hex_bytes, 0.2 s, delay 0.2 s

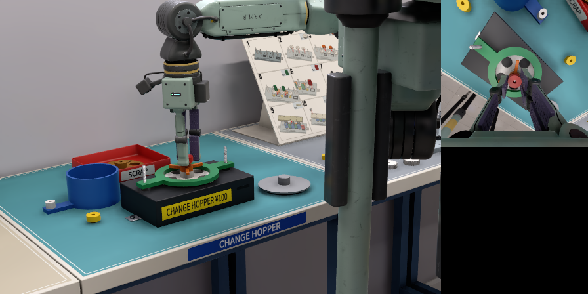R -77 378 1280, 0 100 0, 22 0 97, 23. Base. Camera 479, -1 28 96, 100 3 0

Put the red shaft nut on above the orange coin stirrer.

800800800803804DACFFF800800800
